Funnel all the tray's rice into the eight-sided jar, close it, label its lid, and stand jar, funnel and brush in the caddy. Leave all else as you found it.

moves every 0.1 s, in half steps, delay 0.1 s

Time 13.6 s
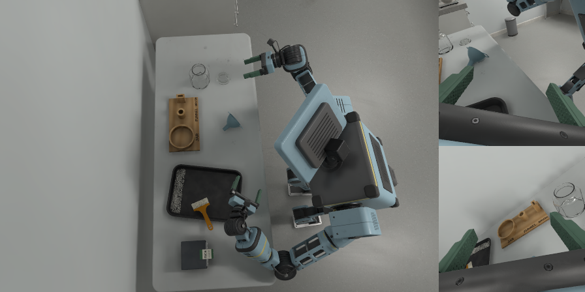C570 R532808455406534490506542590110e607858488 L539849333531531590583538458110e576873247

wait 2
R497496498499500502500
R492492498500500504500
R488488497498502508500
R483482497497502512500
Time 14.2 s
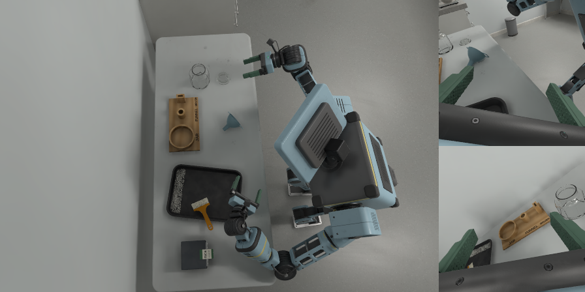C570 R530807454405530491505543590110e607857488 L539849333531531590583538458110e576873247

R481474493498502515500
R476470493497502517500
R476464490497500521500
R472460488497500524500e486502496
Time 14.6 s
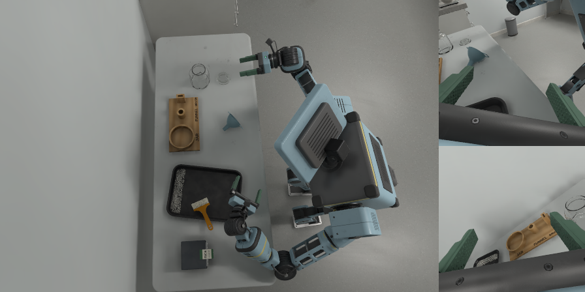C570 R526800452402517491500546589110e606856488 L539849333531531590583538458110e576873247

R471456485498500527500
R474452482498498531500
R477448477498496534500
R480446472500496535500
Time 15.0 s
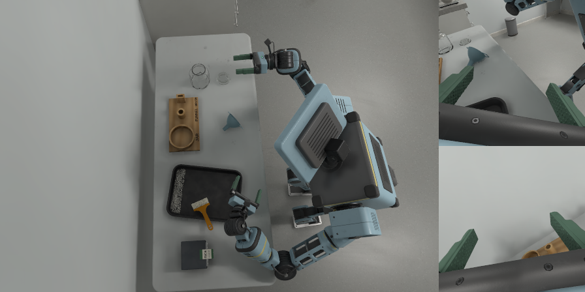C570 R520789448401495490488546588110e603856487 L539849333531531590583538458110e576873247

R483442466502494536500
R490444459504490537500e489492498
R495446453507486539500e489494498
R501448443509484540500e488494500
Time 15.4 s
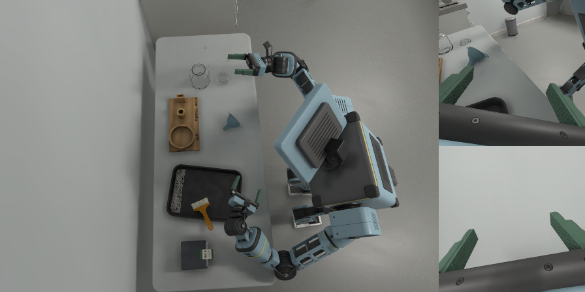C570 R517777440407468482470537588110e600853487 L539849333531531590583538458110e576873247

R508454435510482541500e488492497
R518460427513478540500e488494497
R527468419516472540500e488494497
R535478414520470537500e488490497
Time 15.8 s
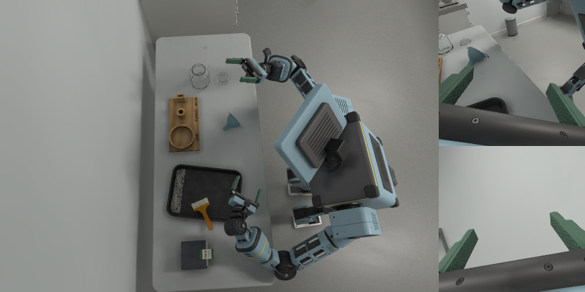C570 R521768424425444464448516584110e597851487 L539849333531531590583538458110e576873247

R543490407522466534500e486488496
R550504404524460530500e488490500
R555518403529458526500
R556534405533456519500
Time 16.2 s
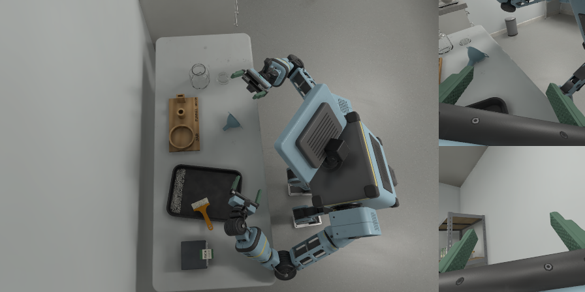C570 R531768402454439435426487566110e594849486 L539849333531531590583538458110e576873247

R555546412535458511500e488482497
R549560422540462503500e488484497
R539576430544466496500e488484497
R527582442547472491500e486480496
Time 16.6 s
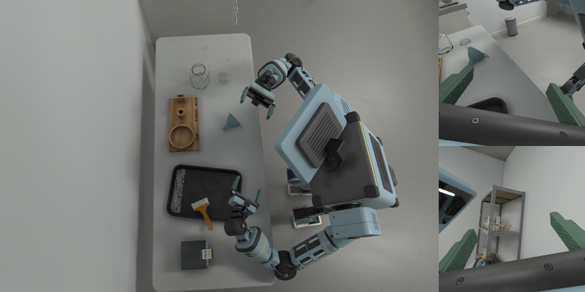C570 R542781384479461410412469535110e592845486 L539849333531531590583538458110e576873247

R518586455549480485500e488480497
R508592467549488480500e493484500
R498592480549496480500e490482497
R489590491547502479500e492482498
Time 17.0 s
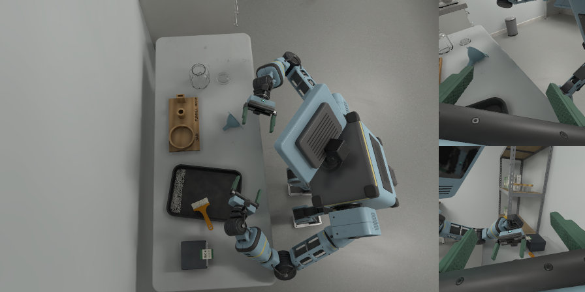C570 R544801376486499401405472514110e589842485 L539849333531531590583538458110e576873247

R481588500546508478500e492480498
R477582512543514479500e496482500
R473574521540520480500e496488500
R470566527537522480500e494486499
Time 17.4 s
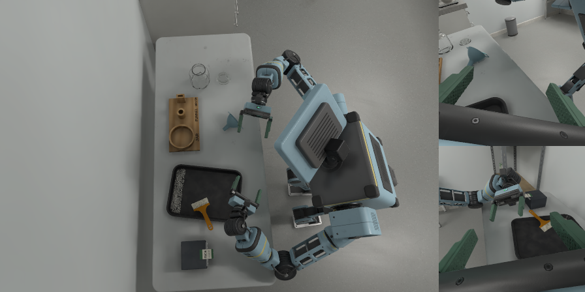C570 R539819378479534408403483516110e588838485 L539849333531531590583538458110e576873247

R468558530534524483500
R469550533529524487500
R473542533525524489500
R476534532522524490500
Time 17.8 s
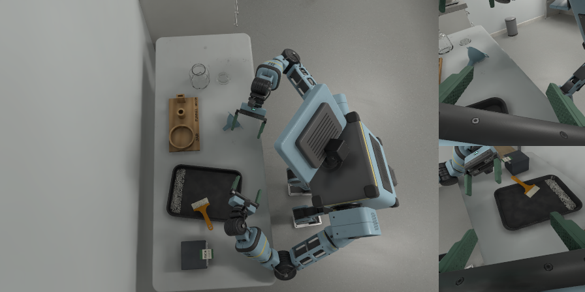C570 R532831385469556423405489531110e587836485 L539849333531531590583538458110e576873247

R478526529518522492500
R480520525515518495500
R485516521512514495500
R490510517508510498500
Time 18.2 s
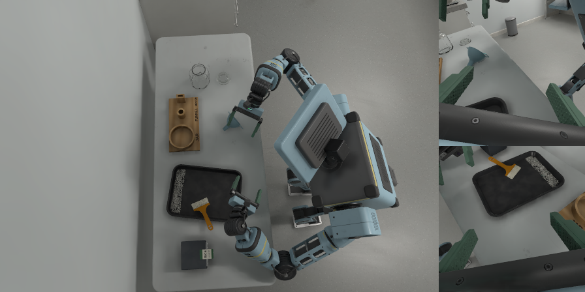C570 R528836391462566435410489543110e586835484 L539849333531531590583538458110e576873247

R494506510505506499500
hold
hold
hold
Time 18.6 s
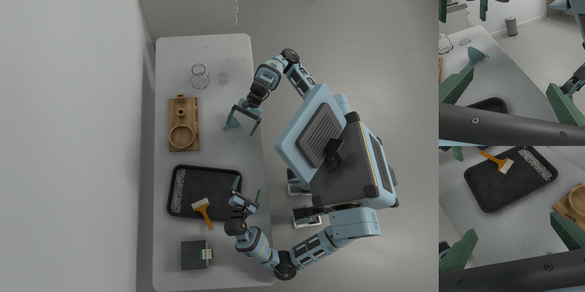C570 R527836392460568438411489545110e586835484 L539849333531531590583538458110e576873247

R500494500 L500494500
R500484500e499492497 L500484500e502484501
R502472501e498484496 L502472501e505470503
R502460501e497478493 L502462501e504460505
R501452498e492476490 L500452500499500502500e502454504
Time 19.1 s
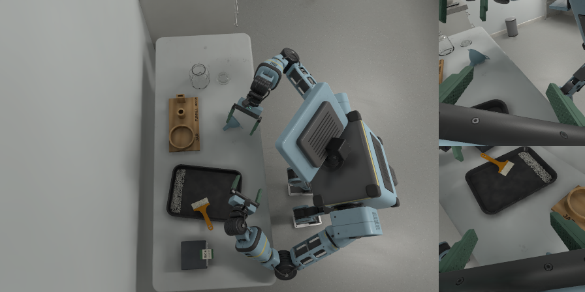C570 R527832392460567438411489545110e585831483 L539844333531531590583538458110e576867248

R501448498499500502500e490474489 L500448500e500450504
R500450500e493472491 L500450500e501452503
R500458500e495470492 L500458500e503458502
R498460499e497468493 L500460500e503460502
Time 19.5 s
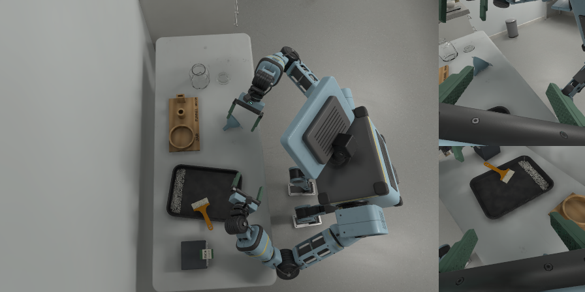C570 R527820392460567437411488545110e584825481 L539833334530532590582539458110e576857249

R500460500e497468493 L500460500e503460502
R500462500e499470495 L500462500e503460502
R500464500e499470495 L500464500e504460500
R500460500e497468493 L498458499e503458502
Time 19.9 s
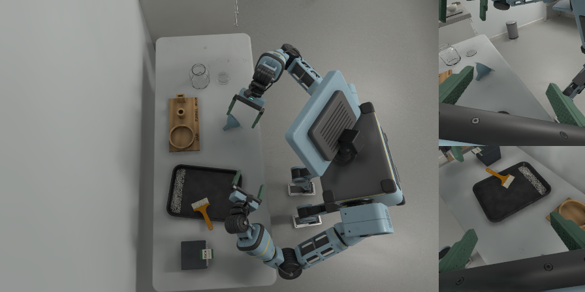C570 R527811392460567438411488545110e583818480 L539824334531532590582539458110e577847249

R500460500e499466495 L498460499e503458502
R500460500e497466493 L500460500e503458502
R500462500e499468495 L500464500e506460501
R500464500e500468493 L500462500e506458501
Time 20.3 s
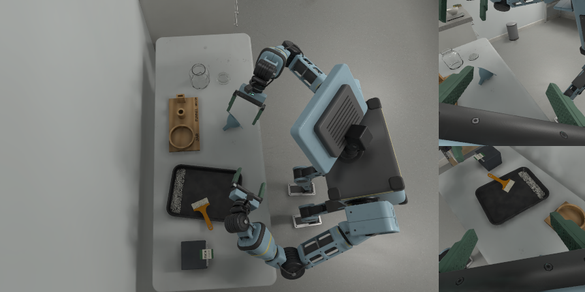C570 R527802392460567437411488545110e583811479 L539815333531532590582539458110e578838250

R498468499e503470495 L500468500e508460502
R498480499501500498500e505474496 L500480500501500498500e511468502
R499496502e504490498
Re499504497
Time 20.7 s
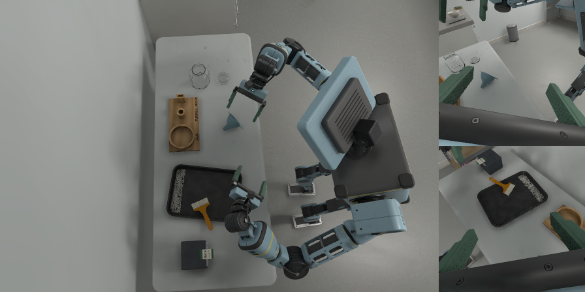C570 R527796392460567438411489545110e584806478 L539809333531531590583538458110e580831250

L500502500
L500496500
R501496498
hold
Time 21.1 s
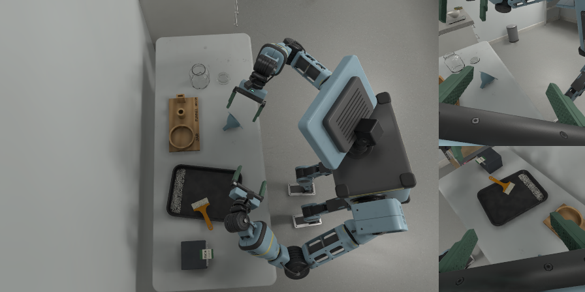C570 R527797392460567438411489545110e583807478 L539810333531531590583538459110e579832250

L493500500498498499500
L482504499494494499494
L463512499490488497500
L446518496487482495476
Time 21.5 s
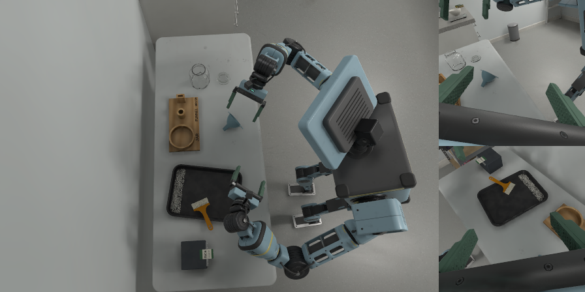C570 R527797392460567438411489545110e583807478 L536811333528534590584536460104e578830250

L436520490481478493500
L432522481479476492475
L431524471479474492500
L433526460478474494477
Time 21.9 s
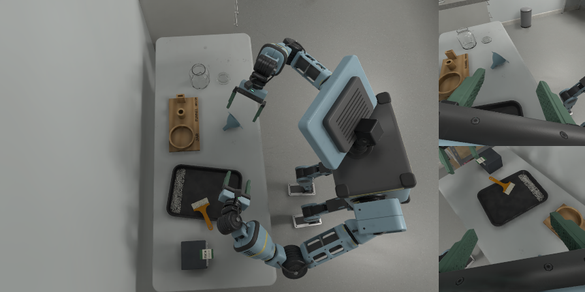C570 R527797392460567438411489545110e583807478 L522816330516545588592526471065e575824250

L439528454478474494500
L442532452477472491500
L449536449477472491500
L453538446478474494500
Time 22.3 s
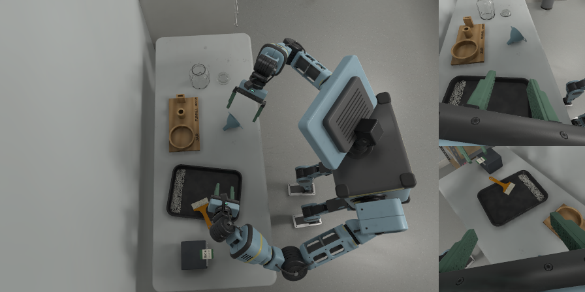C570 R527797392460567438411489545110e583807478 L508823320501559581598516486048e574818248

L458542445478474494500
L463544445479474492500
L470550445479474492500
L477554445479474492500
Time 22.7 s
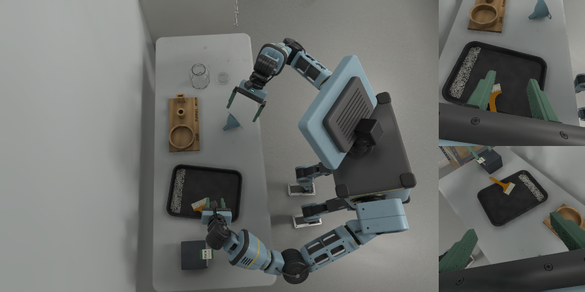C570 R527797392460567438411489545110e583807478 L499833308490572569599510504048e575816246

L482558448477474491500
L486562450476474493500
L491564453478474494500
L499566455479474492500
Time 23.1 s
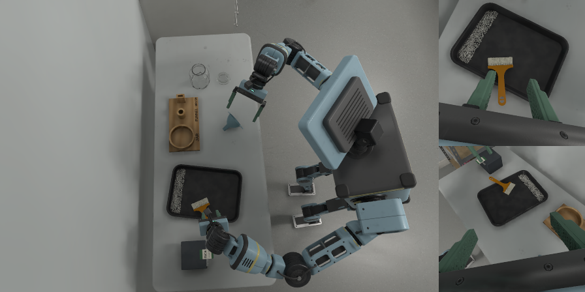C570 R527797392460567438411489545110e583807478 L495846297482583553597506522048e577817243

L501562459479476492500
L501556463481480493500
L500542472487484495500
L501526482492490498500
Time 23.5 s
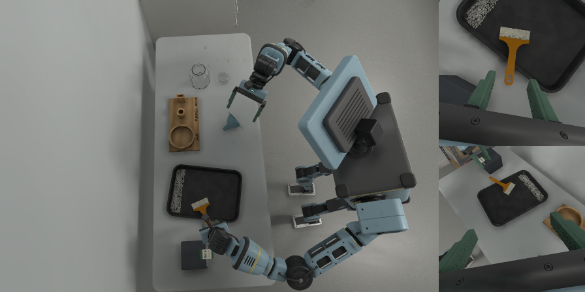C570 R527797392460567438411489545110e583807478 L495859288480591537592506538048e579819241

L501512491496496500500
L501504498498498499500
hold
hold
